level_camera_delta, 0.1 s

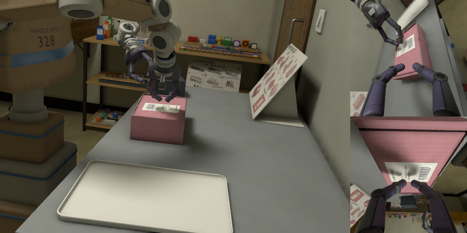R -5 321 1075, 4 87 50, -100 0 8, 9, tips 0 -13 145, 0 12 146. L -77 296 1225, 40 50 -77, -74 67 5, 16, tips 0 17 146, 0 -16 146. Base. Camera 1212, 3 33 94, 100 -10 0

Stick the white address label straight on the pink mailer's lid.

R483500500500500500505t500498500i500502500 L500500500500500500501t500500500i500500500 B500500500
